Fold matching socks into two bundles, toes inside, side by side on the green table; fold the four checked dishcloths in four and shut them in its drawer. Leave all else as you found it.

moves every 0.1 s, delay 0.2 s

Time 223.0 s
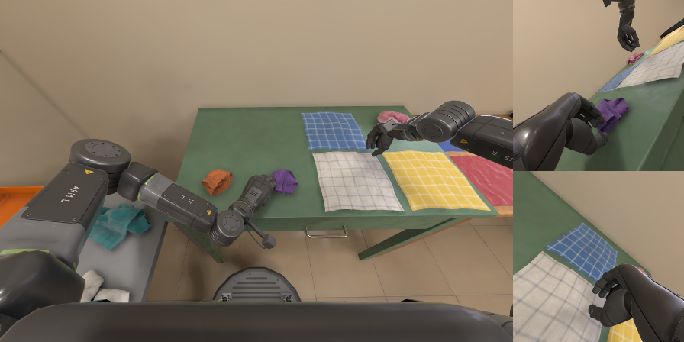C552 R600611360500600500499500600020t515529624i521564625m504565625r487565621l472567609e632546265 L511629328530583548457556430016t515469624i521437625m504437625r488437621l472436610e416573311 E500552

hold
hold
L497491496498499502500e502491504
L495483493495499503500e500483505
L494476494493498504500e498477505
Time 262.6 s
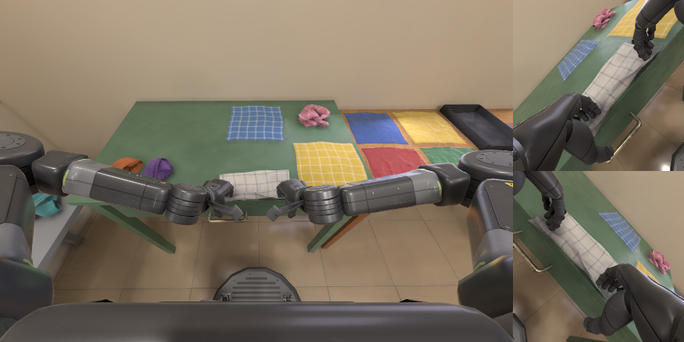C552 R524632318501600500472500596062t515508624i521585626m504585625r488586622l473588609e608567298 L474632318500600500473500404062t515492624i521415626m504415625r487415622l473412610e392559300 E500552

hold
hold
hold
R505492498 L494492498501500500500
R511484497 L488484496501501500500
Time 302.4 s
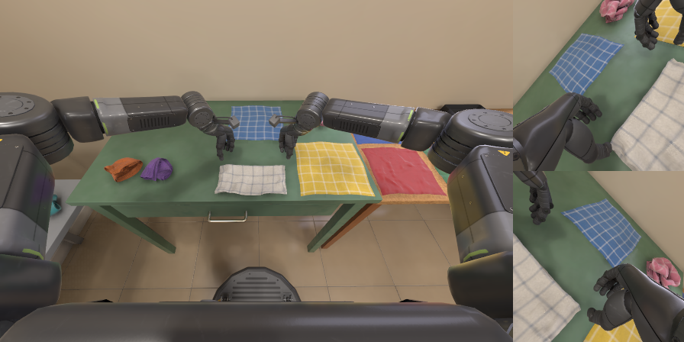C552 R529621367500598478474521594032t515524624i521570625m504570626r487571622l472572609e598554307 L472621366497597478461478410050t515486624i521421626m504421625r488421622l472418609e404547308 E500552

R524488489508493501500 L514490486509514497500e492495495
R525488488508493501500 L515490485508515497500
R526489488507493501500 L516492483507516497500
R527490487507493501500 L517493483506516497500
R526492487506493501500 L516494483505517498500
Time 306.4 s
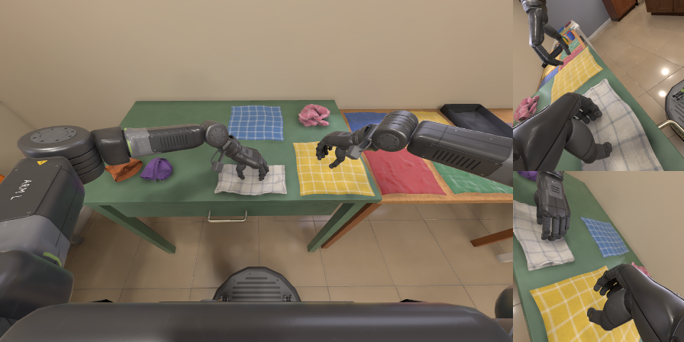C552 R559614350499600501443499582032t515524624i521570625m504570626r487571622l472572609e628551276 L496633346501600500400501499050t515486624i521422626m504421625r488421622l472418609e408564310 E500552

L498505499i501498500
L498504499
hold
L499503498i500498500
Lt500499500m500499501
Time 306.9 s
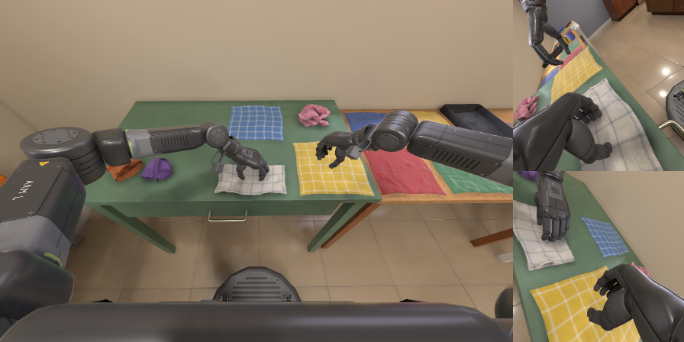C552 R559614350499600501443499582032t515524624i521570625m504570626r487571622l472572609e628551276 L496633347500600500400500499050t515486624i521421625m504421625r488421622l472418609e408564310 E500552

Li500498500
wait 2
Lt500495500i500504500m500505500r500506500l500506500
hold
Lt500495500i500505500m500505500r500506499l500505500
Lt500495500i500505500m500505500r500506499l500505500
L498503499m500505500r500505500l500505500
Lt500495500i500505500m500505500r500504500l500505500
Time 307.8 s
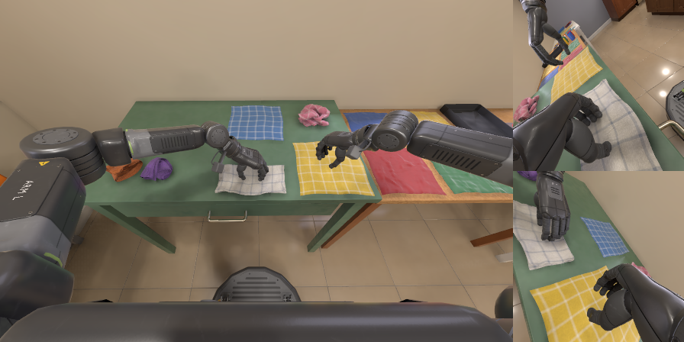C552 R559614350499600501443499582032t515524624i521570625m504570626r487571622l472572609e628551276 L496633347500600500400500499044t515484624i521425625m504426625r488427622l472424609e408564310 E500552

Lt500495500i500504500m500505500r500505500l500505500
Lt500495500i500505500m500505500r500505500l500505500
L498502498t500494500i500505500m500505500r500505500l501505500
Lt500494500i500505500m500505500r500505500l501505500
L498503499t501494500i500505500m500505500r500505500l500505500
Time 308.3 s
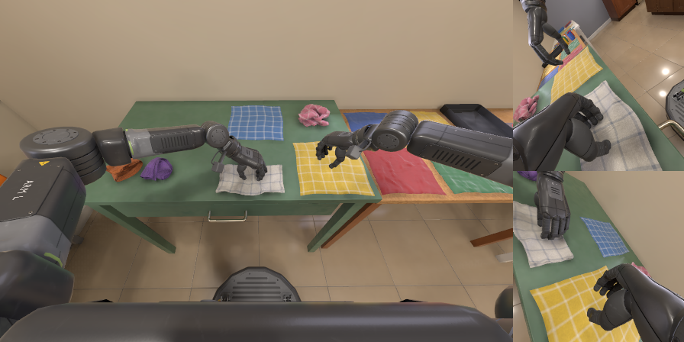C552 R559614350499600501443499582032t515524624i521570625m504570626r487571622l472572609e628551276 L496633347500600500400500499034t515481625i521431625m504433625r488435622l472433609e408564310 E500552

Lt501494500i500505500m500505500r500505500l500505500
Lt501493500i500505500m500505500r500505500l500505500
Lt500493500i500505500m500505500r500505500l500505500
Lt500493500i500505500m500505500r500505500l500505500
Lt500492499i500505500m500505500r500505500l500505500
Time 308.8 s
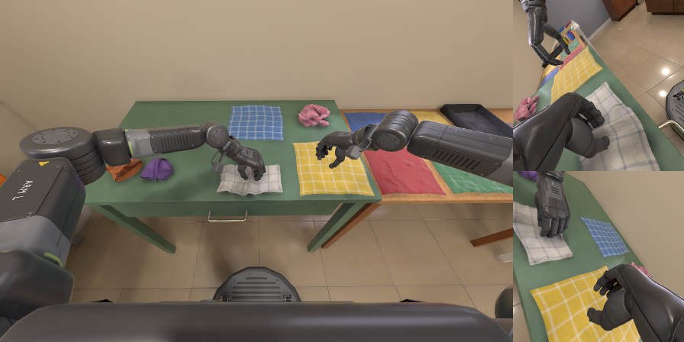C552 R559614350499600501443499582032t515524624i521570625m504570626r487571622l472572609e628551276 L496633347500600500400500499019t515473625i521439625m504441625r488443622l472441609e408564310 E500552

Lt500492499i500505500m500505500r500505500l500505500
L499502498t501492500i500505500m500505500r500505500l500505500
Lt501497500i500506500m500506500r500505500l500505500
L498503498i500507499m500501499
Li500508498
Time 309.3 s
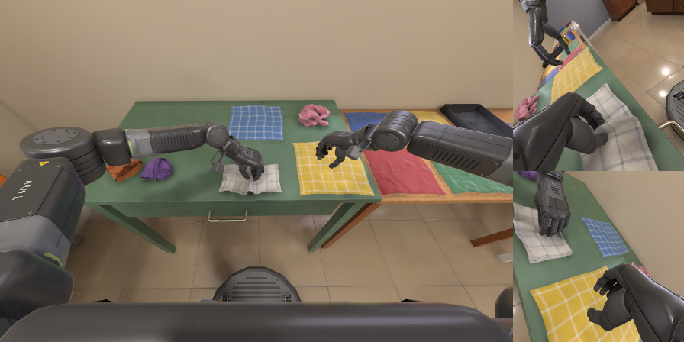C552 R559614350499600501443499582032t515524624i521570625m504570626r487571622l472572609e628551276 L496633347500600500400500499009t514469626i521444626m504446626r487451622l472449609e408564310 E500552

Lt501487497i500506498m500504498
Lt502475492i499511495m500507497
Lt504466487i498516493m501510496
Lt504468486i498515493m501509496
hold
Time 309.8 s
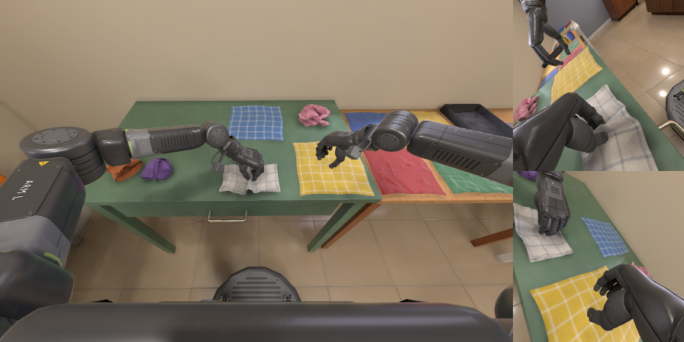C552 R559614350499600501443499582032t515524624i521570625m504570626r487571622l472572609e628551276 L496633346500600500400500499000t515464625i521449625m504448625r487453622l472451609e408564310 E500552

hold
Li498517493
L498503499
Lm500510496
Lt503469485
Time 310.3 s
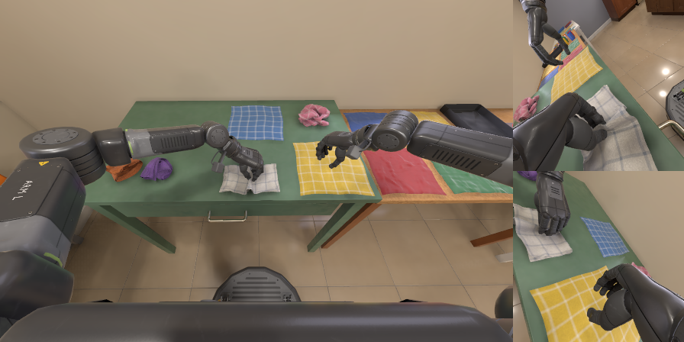C552 R559614350499600501443499582032t515524624i521570625m504570626r487571622l472572609e628551276 L496633347500600500400500499000t515463625i523449626m505448625r487453622l472451609e408564310 E500552

hold
Lt504468485
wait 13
L498499499
L498494499
L498489499
L498485499m501510495
L499484498
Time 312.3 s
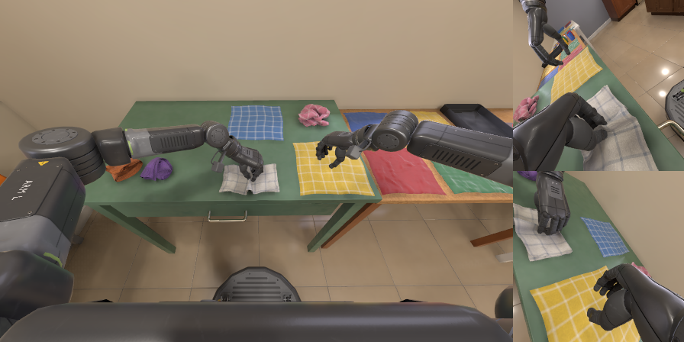C552 R559614350499600501443499582032t515524624i521570625m504570626r487571622l472572609e628551276 L496632346500600500400500499000t515463625i523450626m504449626r487453622l472451609e408563309 E500552

L499483498500501500500
L499483499
L499482499
L499483499
L499484499e500489501
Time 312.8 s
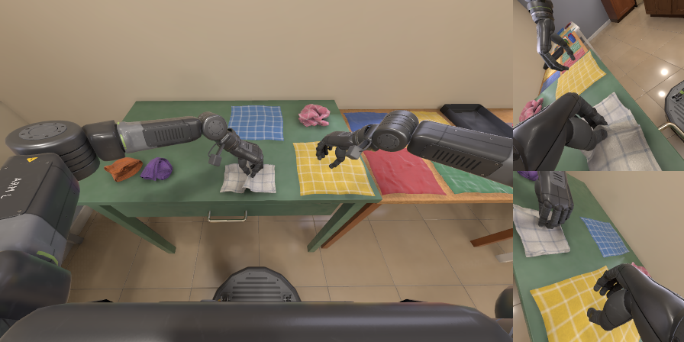C552 R559614350499600501443499582032t515524624i521570625m504570626r487571622l472572609e628551276 L495623346500600500400500500000t515463625i523450626m505449626r487453622l472451609e407559309 E500552

L499487499
L499489499
L499493499
hold
hold
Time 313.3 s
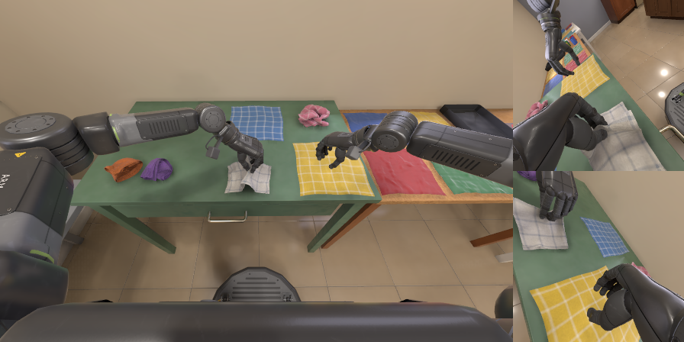C552 R559614350499600501443499582032t515524624i521570625m504570626r487571622l472572609e628551276 L495618346500600500400500500000t515463625i523450626m505449626r487453622l472451609e406556310 E500552

hold
hold
L499490499500499501500
L499480499500498500500
L499472499500497500500
L498472498500497500500
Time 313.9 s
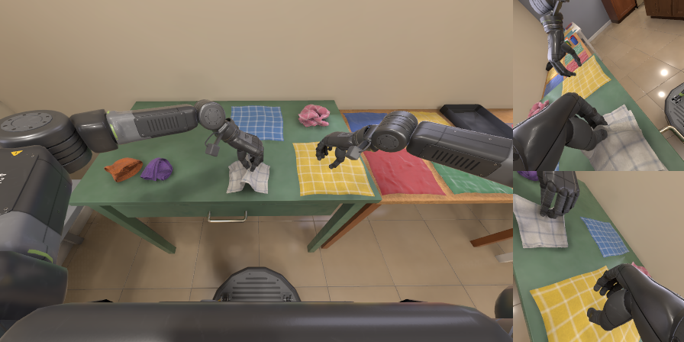C552 R559614350499600501443499582032t515524624i521570625m504570626r487571622l472572609e628551276 L495613346500600500400500499000t515463625i523450626m505449626r487453622l472451609e406554309 E500552

L497475499500496500500
L497479499500495500500e496486498
L496485499500493500500e495486497
L496490499500492500500
L493493498500491500500
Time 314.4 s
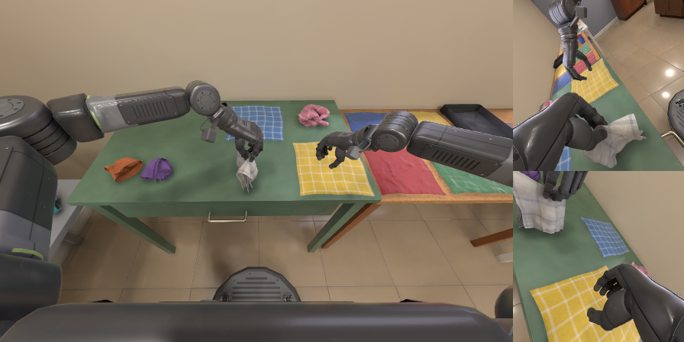C552 R559614350499600500443499582032t515524624i521570625m504570626r487571622l472572609e628551276 L494603346499600500400499491000t515463625i523450626m505449626r487453622l472451609e403547308 E500552

L490495497500490500500
L487494496500488500500
L486494496500486500500
L483495495500484500500
L482496495500483500500
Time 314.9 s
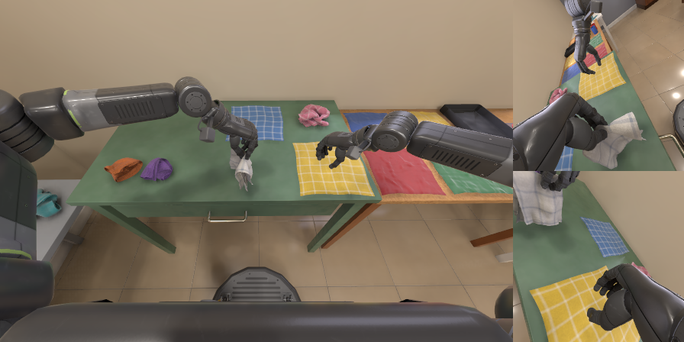C552 R559614350499600501443499582032t515524624i521570625m504570626r487571622l472572609e628551276 L490600345499600500404499471000t515463625i523450626m505449626r487453622l472451609e398542305 E500552

L480496494500482500500e482489485
L479496494500482500500e484488485
L479497494500482500500
L479499494500482500500
L479497494500482500500
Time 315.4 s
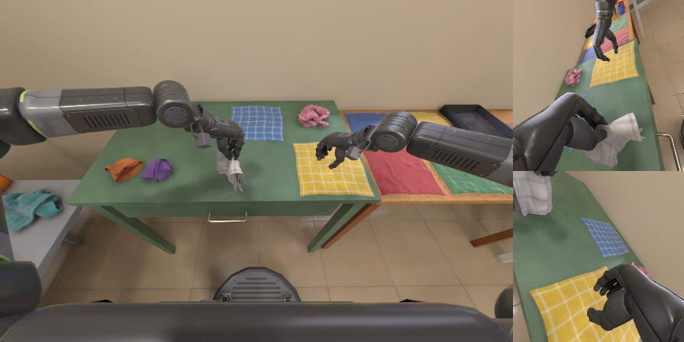C552 R559614350499600500443499582032t515524624i521570625m504570626r487571622l472572609e628551276 L479599343500600499420499441000t515462625i523450626m505449626r487453622l472451609e390537297 E500552

L480498494500483500500
L480499494500483500500
L481500494500484500500
L481499494500484500500
L481499493500484501500
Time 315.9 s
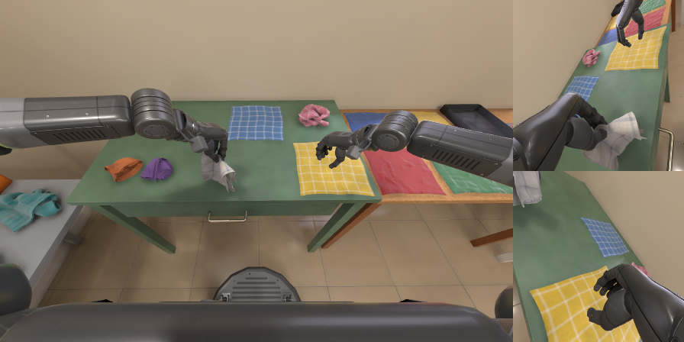C552 R559614350499600501443499582032t515524624i521570625m504570626r487571622l472572609e628551276 L470599340500600500438500421000t515462625i523450626m505449626r487453622l472451609e383538291 E500552

L481499493500485501500
L481500493500485500500
L482500494500486500500e491498489
L482500494500486500500
L482500494500486500500
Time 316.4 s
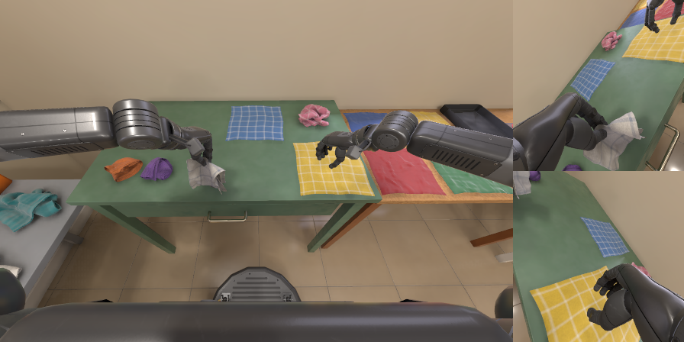C552 R559614350499600501443499582032t515524624i521570625m504570626r487571622l472572609e628551276 L460599337500600500462500408000t515462624i524449626m505448626r487453622l472451609e378539285 E500552

L482501494500487500500
L483501494500488501500
L484501494500488501500
L485501494500488500500
L485501494500489500500
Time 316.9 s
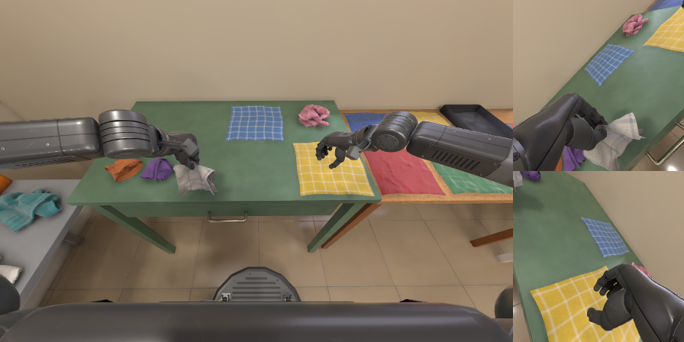C552 R559614350499600501443499582032t515524624i521570625m504570626r487571622l472572609e628551276 L452600335500600500484500401000t515462624i524449626m505448626r487453622l472451609e375540280 E500552

L486501495500490500500
L488501496500491500500
L492500497
hold
hold
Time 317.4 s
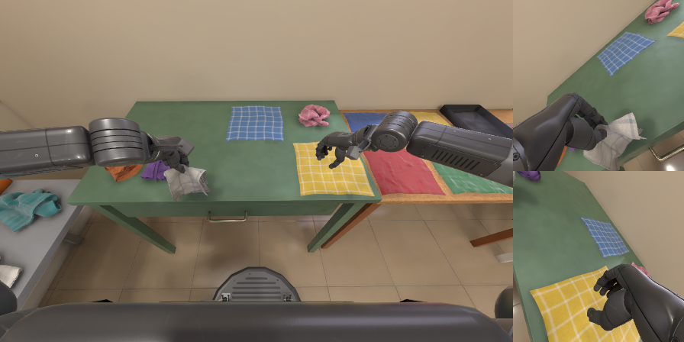C552 R559614350499600501443499582032t515524624i521570625m504570626r487571622l472572609e628551276 L445601333500600500500500400000t515462624i524449626m505448626r487453622l472451609e373541277 E500552

hold
hold
hold
L501500499
hold
hold
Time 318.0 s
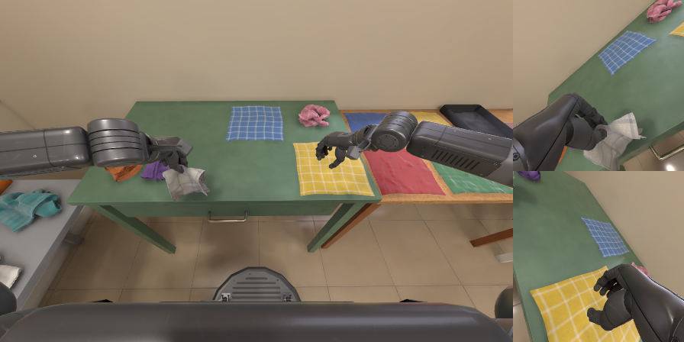C552 R559614350499600501443499582032t515524624i521570625m504570626r487571622l472572609e628551276 L446601333500600500500500400000t515462624i524449626m505448626r487453622l472451609e373541277 E500552

L500499500
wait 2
L500505499499499500500
L500511500
L500515501
L499515502498500500500
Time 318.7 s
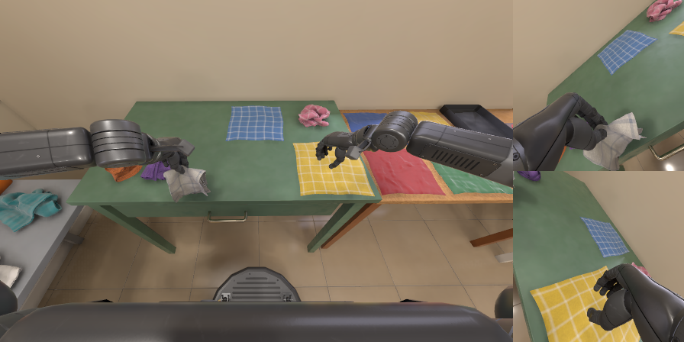C552 R559614350499600501443499582032t515524624i521570625m504570626r487571622l472572609e628551276 L446603333500600499500499400000t515462624i524449626m505448626r487453622l472451609e373542278 E500552

L499515503497500500500e503501505
L500514505497500500500
L500514509496500500500
L500514513494500500500
L500513517492500500500
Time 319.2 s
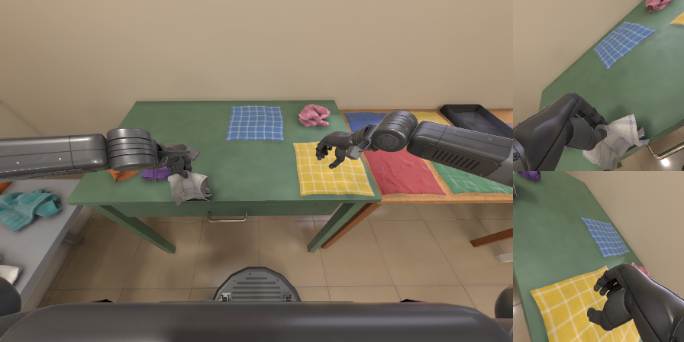C552 R559614350499600501443499582032t515524624i521570625m504570626r487571622l472572609e628551276 L446611335500600494500494400000t515462624i524449626m505448626r487453622l472451609e375543281 E500552

L500513520491500500500
L500513521491500500500
L500513520492500500500
L500513519492500500500
L500513518492500500500
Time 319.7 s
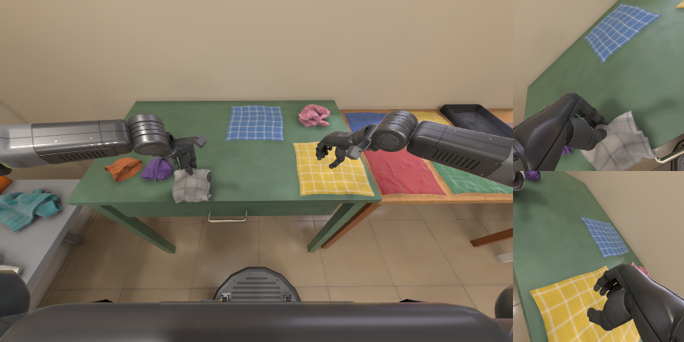C552 R559614350499600501443499582032t515524624i521570625m504570626r487571622l472572609e628551276 L446618344500598479500479402000t515462624i524449626m505448626r487453622l472451609e381544289 E500552

L500513518492500500500
L499512517492500500500e516501516
L499512516493500500500
L500512514495500500500
L500514512495500500500
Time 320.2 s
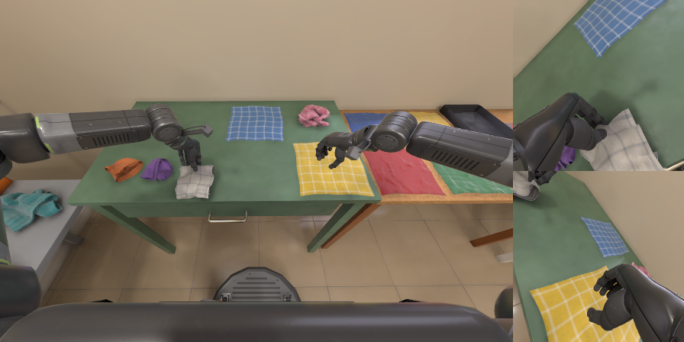C552 R559615351499600501443499582032t515524624i521570625m504570626r487571622l472572609e628551276 L446626353500594465500465406000t515461624i524449626m505448626r487453622l472451609e389547297 E500552

L500511511496500500500
L499510509497500500500
L499509508498499500500
L499506504
hold
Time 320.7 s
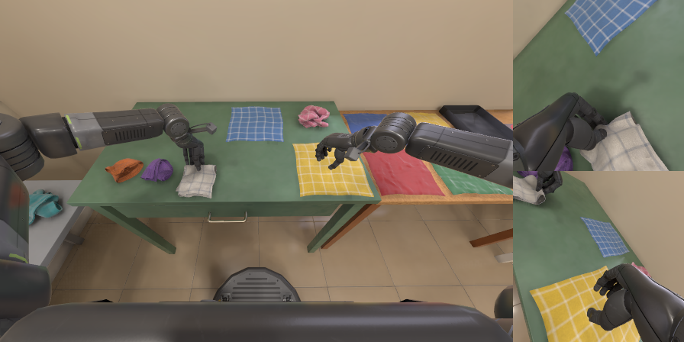C552 R559615350499600501443499582032t515524624i521570625m504570626r487571622l472572609e628552276 L446632359500591458500458409000t515461624i524449626m505448626r487453622l472451609e394551302 E500552

L500499499500500500500
hold
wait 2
L499499502t503473488i496514494m500508496r500498500l500498500
L499498504500501500500t502488495i497502498m499499498r499490501l499492501
L499498506t501505499i498489500m499490500r500486500l500483500
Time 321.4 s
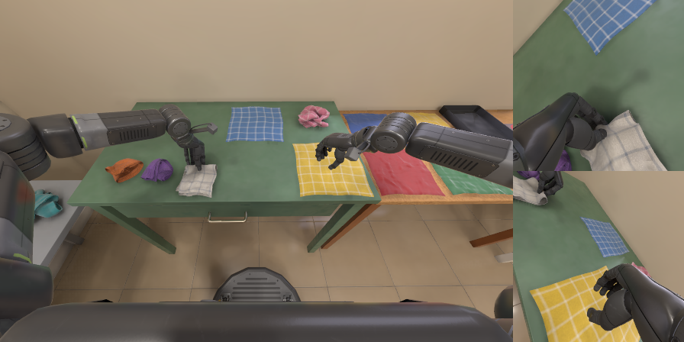C552 R559615350499600501443499582032t515524624i521570625m504570626r487571622l472572609e628552276 L446633360500591458501458409000t515461624i523449626m505448626r487453622l472451609e395551303 E500552

L499498508t501512501i499486500m500490500r500485500l500486500
L499498509t500515501i500484500m500487499
L500498509t500509501i500493500m500493500r500493500l501494500
L500498509t500503500
L500497510i500502499
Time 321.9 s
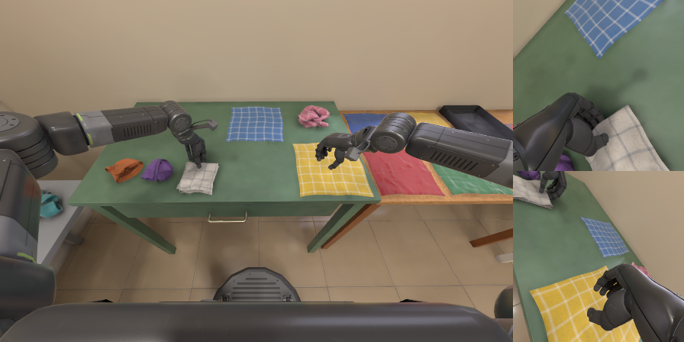C552 R559615350499600501443499582032t515524624i521570625m504570626r487571622l472572609e628552276 L445632364500590457500457410026t515473624i521432626m504434625r487435622l472434610e397552304 E500552

L499497510t500499500
L499496509
L500496508
L500495508
L499495507
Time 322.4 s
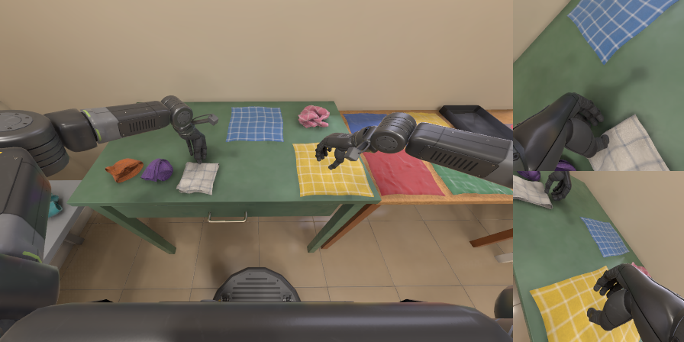C552 R559615350499600501443499582032t515524624i521570625m504570626r487571622l472572609e628552276 L445631369500590457500457410024t515473624i521434625m504433626r487433622l473431610e400553306 E500552

L499495505
L500497503
L500498501
hold
hold
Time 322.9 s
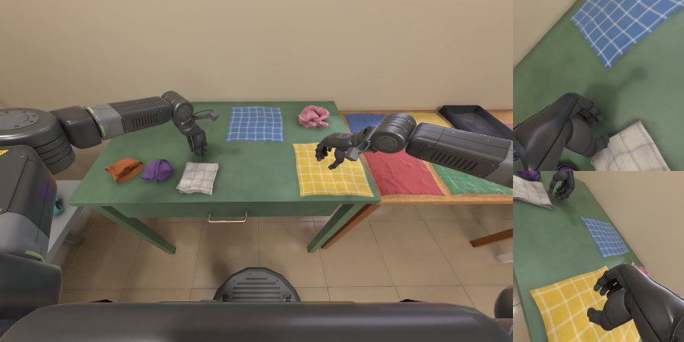C552 R559615350499600501443499582032t515524624i521570625m504570626r487571622l472572609e628552276 L445630372500591457500457409024t515473624i521434625m504433626r487433622l473431610e402553308 E500552

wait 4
L500488501504500500500t500504500i500496500m500497499r500496500l500496500
L501478503507500500500e493484496
L503472505510500500500m500497500e492481495
L505473504511500500500
L507474504513501499500
L509478503514502499500
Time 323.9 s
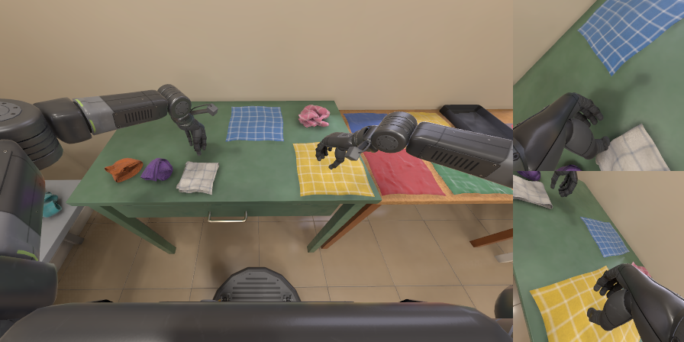C552 R559614350499600501443499582032t515524624i521570625m504570626r487571622l472572609e628551276 L447620374500595469500469405032t515476624i521430625m504430625r487429622l473427610e399546305 E500552

L510482502515503499500
L512484500515504500500
L512489498513505500500
L512492497512505499500
L507496498507503499500
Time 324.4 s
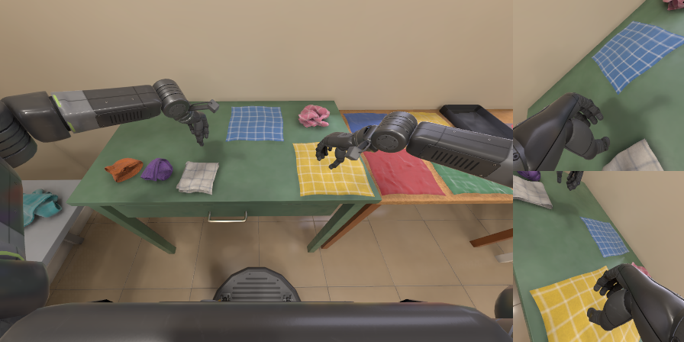C552 R559615350499600501443499582032t515524624i521570625m504570626r487571622l472572609e628551276 L452612376499600492495492400032t515477624i521430625m504430625r487429622l473427610e394543302 E500552

hold
hold
hold
B504500500
B514500500
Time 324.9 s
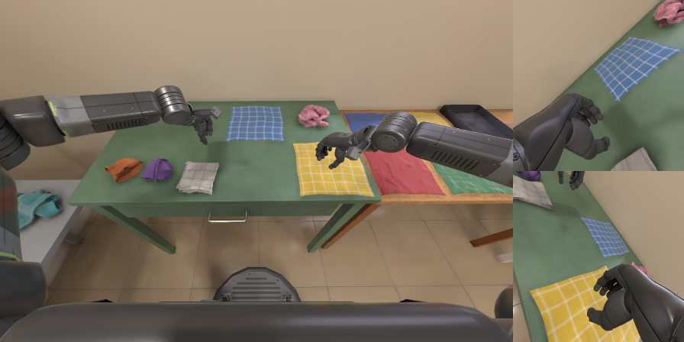C552 R559615350499600501443499582032t515524624i521570625m504570626r487571622l472572609e628551276 L454611376500600500491500400032t515477624i521430625m504430625r487429622l473427610e393543301 E500552

B528500499
B540501499
B545501499
B544500500
B536500500
